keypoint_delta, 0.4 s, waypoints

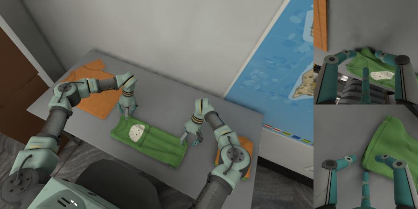R 193 851 302, -19 90 -39, -90 0 44, 52, tips 0 -34 146, 30 17 147, -30 17 147. L -154 849 470, -13 95 -27, 81 26 52, 52, tips 0 34 146, 29 -17 146, -30 -17 146. Base. Camera 888, 2 85 53, 100 -3 0

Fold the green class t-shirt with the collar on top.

R490464488520516546523514532t500500500i500500500m500500500 L499468493505499524518513516i500500500m500500500 B500500500
